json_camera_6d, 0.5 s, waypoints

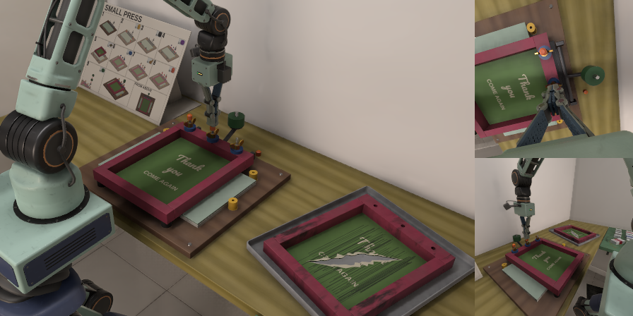R -68 -106 1372, -3 82 57, 63 -43 65, 0. Base. Camera 1621, 3 -83 -56
{"arm": {"position": [-0.068, -0.106, 1.372], "rotation": [-0.777, -0.377, 0.504, 0.629, -0.432, 0.647], "gripper": 0.000}, "base": [0.000, 0.000, 0.000]}

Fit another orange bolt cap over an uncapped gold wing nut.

{"arm": {"position": [-0.068, -0.111, 1.369], "rotation": [-0.777, -0.376, 0.504, 0.628, -0.423, 0.653], "gripper": 0.023}, "base": [0.000, 0.000, 0.000]}
